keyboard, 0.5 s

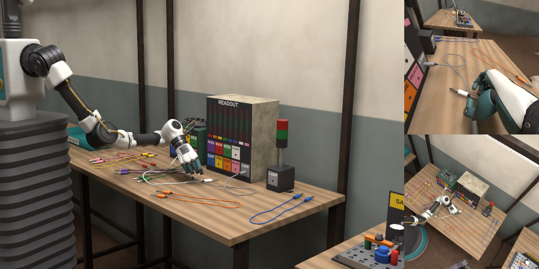R -4 549 1802, 44 89 9, 21 0 -98, 13, tips 17 28 107, 17 67 108, 6 44 74, -10 40 66, -22 39 59. Base. Camera 1435, 0 21 98, 100 0 0

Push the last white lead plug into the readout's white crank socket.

> d24 f36 s4
